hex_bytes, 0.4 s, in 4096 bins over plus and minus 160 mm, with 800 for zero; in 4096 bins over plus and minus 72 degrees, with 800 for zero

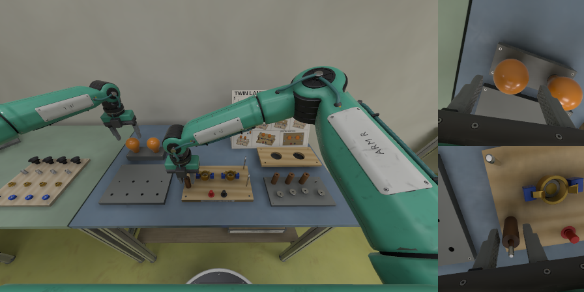R -125 489 335, 0 100 0, 100 0 1, 34. L -416 422 529, 0 100 -1, 99 0 17, 79. Base. Head 0 42. Camera 552, 0 67 74, 100 0 0

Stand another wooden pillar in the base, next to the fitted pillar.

7FF8045E1800800800B10800800800800800800485800800800800800
